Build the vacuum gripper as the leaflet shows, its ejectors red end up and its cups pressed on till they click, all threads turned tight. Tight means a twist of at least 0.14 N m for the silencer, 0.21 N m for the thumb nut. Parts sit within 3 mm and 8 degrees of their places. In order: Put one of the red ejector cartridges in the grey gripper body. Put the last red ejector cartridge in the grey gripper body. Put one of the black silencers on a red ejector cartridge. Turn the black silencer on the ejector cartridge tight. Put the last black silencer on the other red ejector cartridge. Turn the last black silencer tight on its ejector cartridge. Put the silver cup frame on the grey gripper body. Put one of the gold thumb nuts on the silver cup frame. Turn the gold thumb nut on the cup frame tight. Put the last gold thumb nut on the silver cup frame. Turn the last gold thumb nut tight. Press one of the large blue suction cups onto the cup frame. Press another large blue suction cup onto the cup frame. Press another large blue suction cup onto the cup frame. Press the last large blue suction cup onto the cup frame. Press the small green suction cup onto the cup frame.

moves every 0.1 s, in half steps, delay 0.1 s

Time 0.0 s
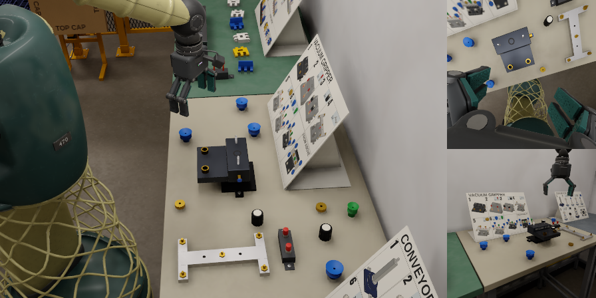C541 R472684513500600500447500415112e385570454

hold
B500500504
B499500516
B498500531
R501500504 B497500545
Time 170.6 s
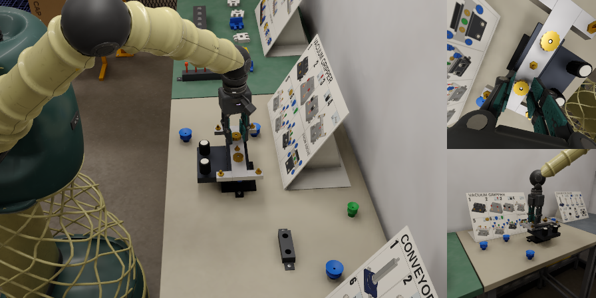C541 R499723527500600500407500464033e440597447

R500502500500384500500e525558447
R500502500500388500500e522554456
R499500501500390500500e520552460
R499500501500390500500e519548464
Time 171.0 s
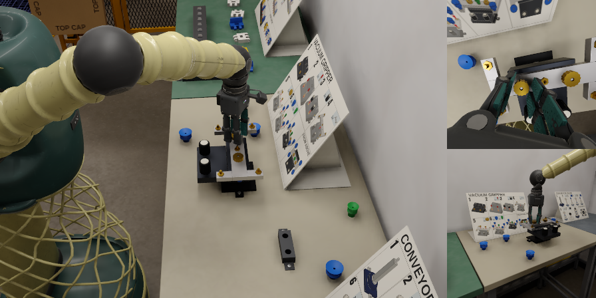C541 R499723527500600500466500406033e445609435

R500502500500390500500e518548470
R501500501500390500500e515546472
R500500503500390500500e515546475
R499500501499390499500
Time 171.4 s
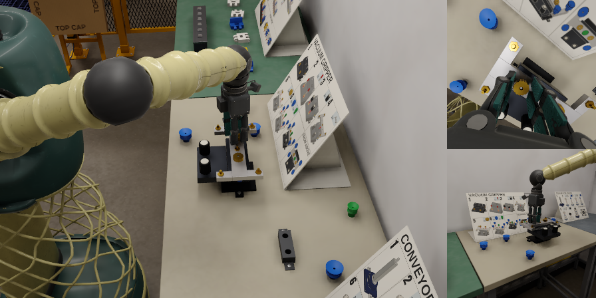C541 R499723527499600500546500411033e449619428

R500500500499392499500e511538479
R500500500500394500500
R500502500500396500500e511540482
R500500500500396500500
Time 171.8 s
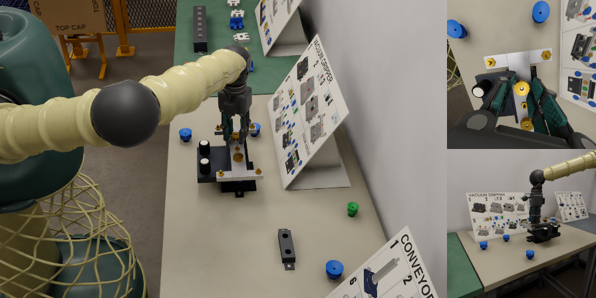C541 R499723527500600500596500472033e452628424

R499500501500394500500e509536486
R499498501500394500500e509536486
R500500500500394500500
R500502500500396500500e507530490
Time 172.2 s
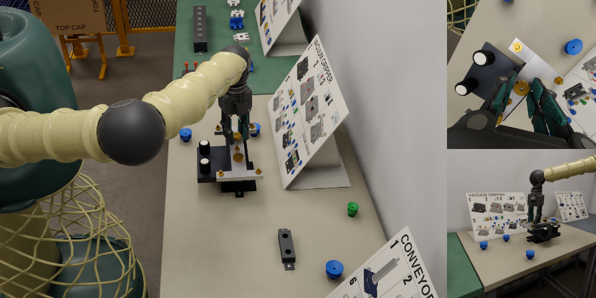C541 R498723527499600500588501548033e453635420

R499500501499396499500e507532490
R500500500499394499500
R500500500500394500500e506526492
R499500501500394500500e506532489
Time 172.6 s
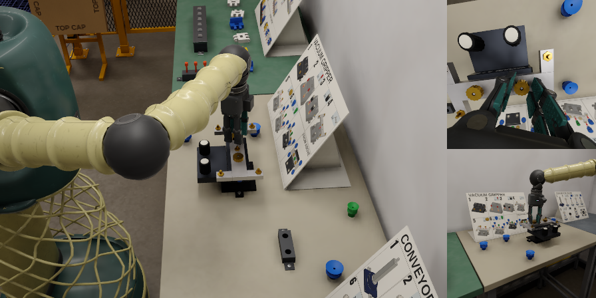C541 R498723527500600499537501593033e455641418

R500502500500394500500
R500500500500396500500e505526493
R500500500500396500500
R500500500500396500500e506524497
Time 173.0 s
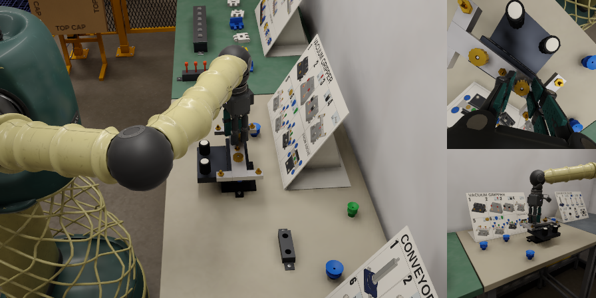C541 R499723527500600500460500592033e456647417

R501500501499406499467e507532496
R500500503499442499500e506530495
R499500501499478501500
hold
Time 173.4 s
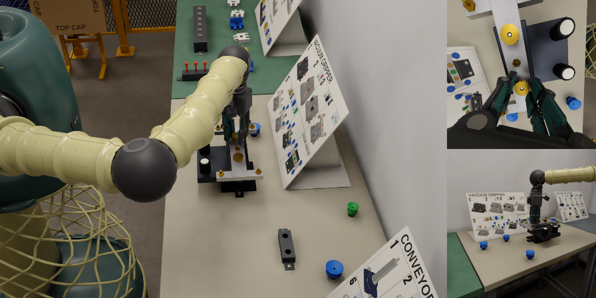C541 R498723527500600500409500542025e457653416

hold
hold
R500500500500544500500e499492501
R500500500500586500500
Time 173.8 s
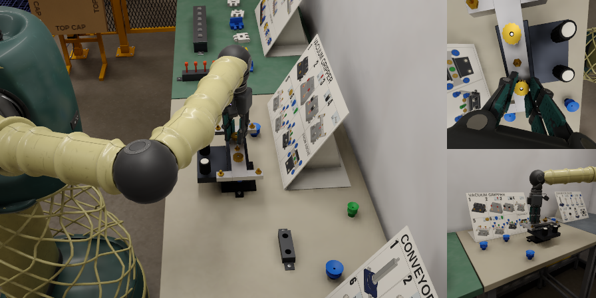C541 R498723527500600499410500543025e457653416

R500500500500602500500e496480501
R500500500500604500500
R500500500500604500500e496480504
R500500500500604500500e494482500
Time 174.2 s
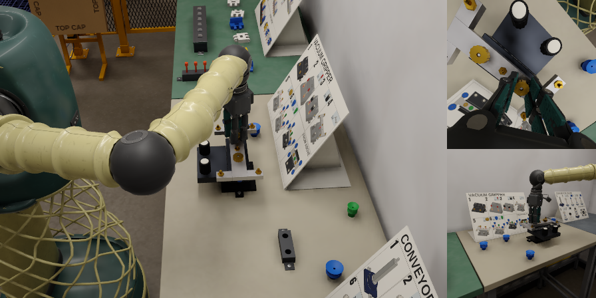C541 R498723527499600499464501593025e457649417

R500500500501604499500
R500500500501604499500e494476505
R500500500500604500500
R500500500500604500500e495476507
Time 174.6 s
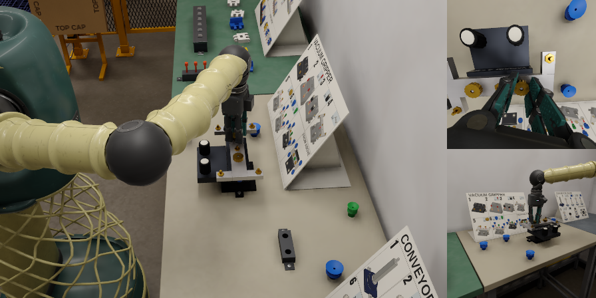C541 R498723527500600499540501592025e455644418

R500500500500604500500
R500500500500604500500e494474508
R500500500500604500500e494476508
R500500500500604500500
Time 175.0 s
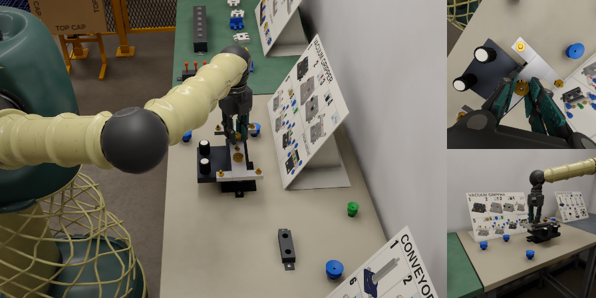C541 R499723527499600500593501538025e454638419

R500500500500602500500e492468512
R500500500500602500500e493472510
R500500500500606500500e492470512
R499500501500608500500
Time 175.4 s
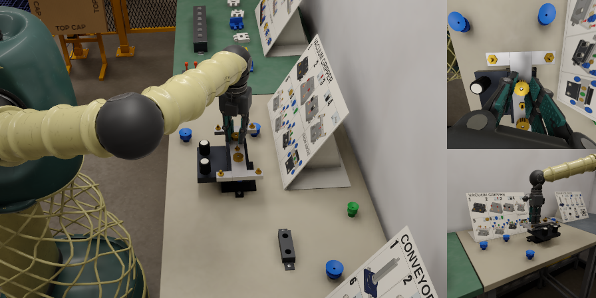C541 R499723527499600500593500463025e453632422

R499500501500608500500e489462518
R499500501500608500500e489464518
R499500501500608500500e489462521
R499500501500608500500e488460525
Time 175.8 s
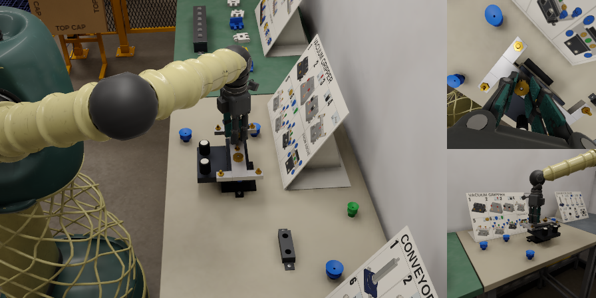C541 R499723527500600500546500411025e451624425

R499500501500608500500e486458526
R499500501500608500500e486456529
R499500501500608500500e484454533
R499500501500612500500e481452536
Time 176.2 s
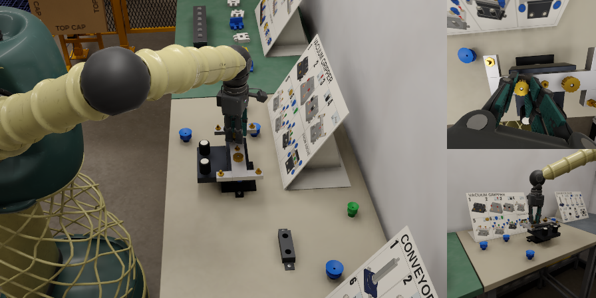C541 R499723527500600500458500409025e448615431

R499500501500614500500
R499500501500614500500e480448546
R499500501500612500500
R499500501500600500500e479454549
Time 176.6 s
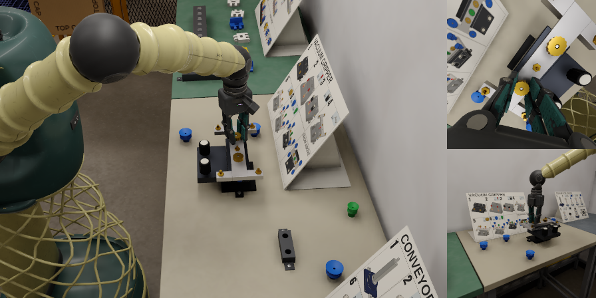C541 R499723527500600500404500471025e444604440

R497500503500586500500e476450557
R497500503499568501500e470440579
R497500503499554501500e465438592
R497500503499540501500e468450584
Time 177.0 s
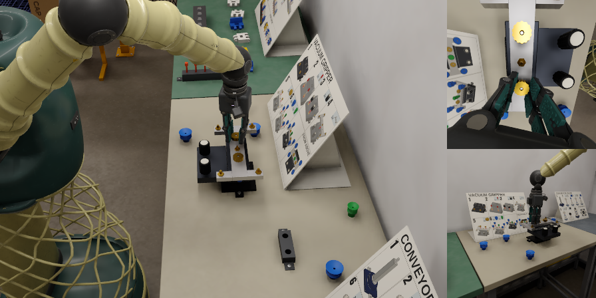C541 R499723527499600500404499529025e438593453

R499500501499528499500e473464568
R499500501499516499500
hold
hold
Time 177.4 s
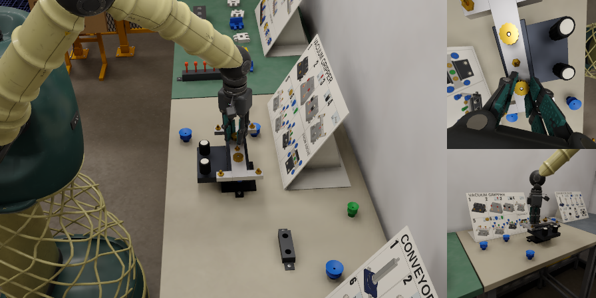C541 R499723527500600500411500545025e433585465

R499500501500502500511
hold
hold
hold
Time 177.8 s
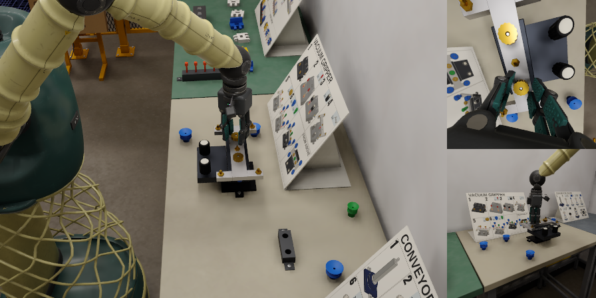C541 R499723527500600500411500545036e433585466

R500494500500492500500e494492508
R500480500500476500500e487486509
R501466510500460500526e489492494
R506458527500450500500e502504482
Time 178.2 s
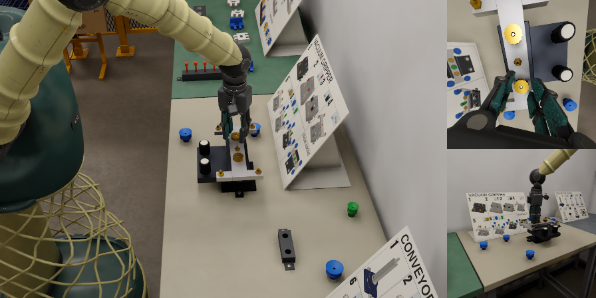C541 R499720527500600500406500535036e432584467

R518464552500438500500e522520485
R529480582500422500500e548542505
R532506603499410501500e568562521
R536530608500406500500e579576533
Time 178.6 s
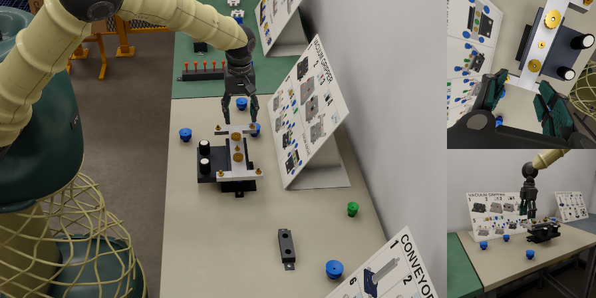C541 R503714541500600500401500484062e436588465

R537550599500410500500e579584539
R536566586500418500500e576590542
R532576568501432499500e566586537
R524578543501450499500e550572525
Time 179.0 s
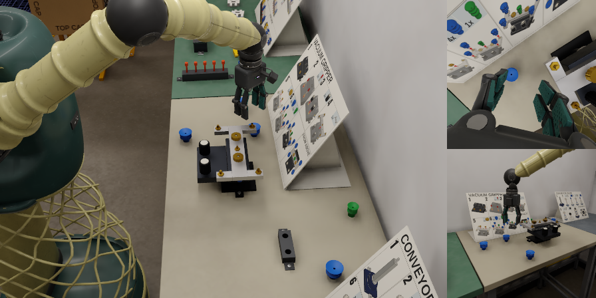C541 R511725560499600499431498428062e453605473

R512568522501468499500
R502552509501484499500
R500532503
R500516500
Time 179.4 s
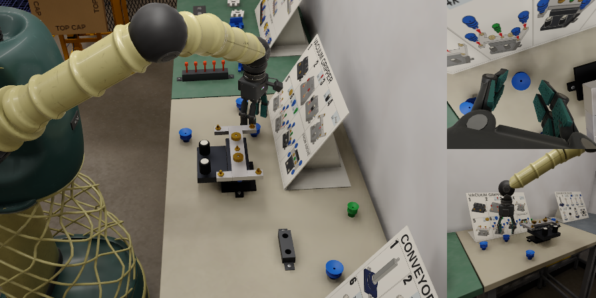C541 R513738565499600499447499415062e461617478

R500508500
hold
hold
hold
R500518500
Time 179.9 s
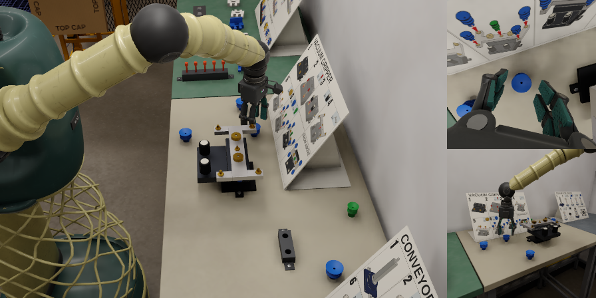C541 R514740565500600499447499415062e461618478

R500538500e513520505
R500540500e513522505
R500528500e507514505
hold
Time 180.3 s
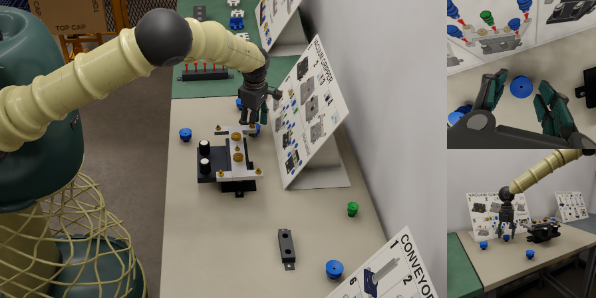C541 R514746565500600499447499415062e463621479

hold
R500500500500500500460
R500502500500500500460
R500500500500500500460
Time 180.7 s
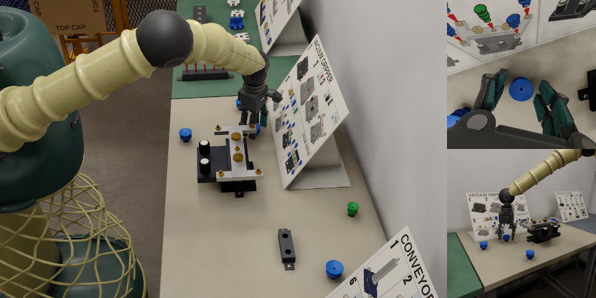C541 R513747565500600499447499415062e463622480

hold
R500500500500500500460
R500500500500500500461
hold
